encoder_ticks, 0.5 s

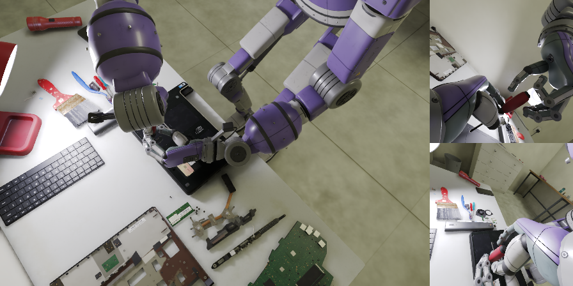R joints 114 1 -103 63 93 -105 -163, 490 -12 158, 3 3 -100, -67 -74 -4, 37, tips 15 21 125, 24 72 125, 6 73 125, -10 40 66. L joints 32 4 -12 76 125 -36 -41, 497 -13 107, 21 -98 -2, -98 -21 -5, 10, tips 15 -30 124, 21 -55 126, 4 -54 125, -10 -35 99. Torso joints 233. Base. Camera 655 340 788, -35 -30 -89, -76 65 8
3344,2054,878,2766,3107,850,191,37,15,21,125,24,72,125,6,73,125,-10,40,66,2416,2089,1911,2912,3473,1641,1585,10,15,-30,124,21,-55,126,4,-54,125,-10,-35,99,233,0,0,2048

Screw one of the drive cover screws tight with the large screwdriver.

3346,2046,870,2767,3091,845,168,23,15,30,125,24,64,125,6,64,125,-10,40,66,2416,2089,1911,2912,3472,1642,1586,9,15,-29,124,21,-54,126,4,-55,125,-10,-35,99,233,0,0,2048
